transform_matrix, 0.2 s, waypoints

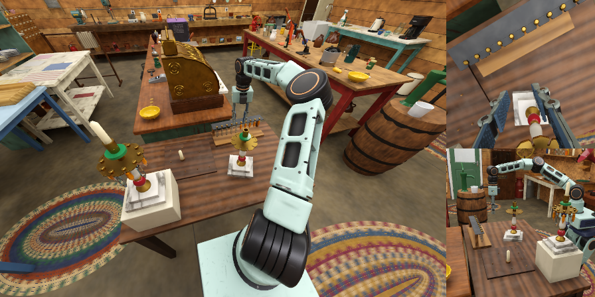R 629 -155 1014, 0 1 -100, -19 -98 -1, 44. Base. Camera -4 114 1523, 65 -18 -74, -27 -96 0
matrix: 0.981 -0.193 -0.004 0.629 -0.193 -0.981 0.006 -0.155 -0.005 -0.005 -1.000 1.014; gripper: 0.044
base: 0.000 0.000 0.000

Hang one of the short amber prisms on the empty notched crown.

matrix: 0.995 -0.099 -0.004 0.631 -0.099 -0.995 0.005 -0.156 -0.005 -0.005 -1.000 1.002
